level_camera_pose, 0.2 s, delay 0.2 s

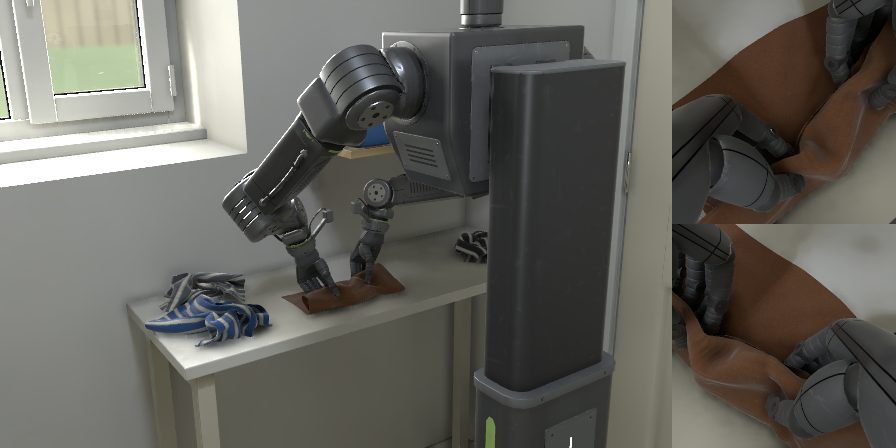R 50 587 1513, 14 69 -71, -56 65 52, 4, tips 13 36 102, 18 53 104, 4 54 105, -10 53 102, -21 71 93. L -21 592 1461, 60 67 -45, 21 -67 -72, 0, tips 13 -34 104, 18 -46 106, 3 -45 105, -10 -40 102, -23 -41 92. Base. Camera 1420, -1 29 96, 100 3 0
R513647628514569429444565552004t500500500i500500500m500500500r500500500l500500500 L495648615560567455521433428000t500500500i500500500m500500500r500500500l500500500 B500500500

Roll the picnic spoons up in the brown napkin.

R513648627514565425444567548000t500502499i500497499m500499500l498504499 Lt501491497i499508497m500502499
